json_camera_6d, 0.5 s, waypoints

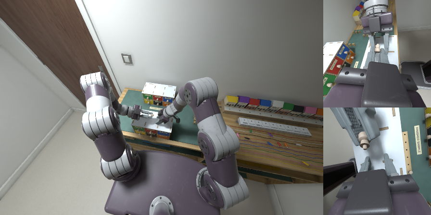R -25 93 792, -50 43 75, 20 -79 59, 40. L -77 54 746, 93 20 31, -13 96 -24, 17. Base. Camera 869, 0 -59 -81
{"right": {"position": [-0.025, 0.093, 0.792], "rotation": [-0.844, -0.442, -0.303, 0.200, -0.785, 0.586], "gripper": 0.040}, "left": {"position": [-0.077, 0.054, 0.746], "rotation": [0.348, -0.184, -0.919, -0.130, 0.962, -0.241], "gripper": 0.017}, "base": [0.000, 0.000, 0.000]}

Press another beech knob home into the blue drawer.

{"right": {"position": [-0.025, 0.101, 0.801], "rotation": [-0.853, -0.429, -0.297, 0.198, -0.793, 0.576], "gripper": 0.040}, "left": {"position": [-0.072, 0.122, 0.723], "rotation": [0.125, -0.816, -0.565, 0.139, 0.578, -0.804], "gripper": 0.000}, "base": [0.000, 0.000, 0.000]}
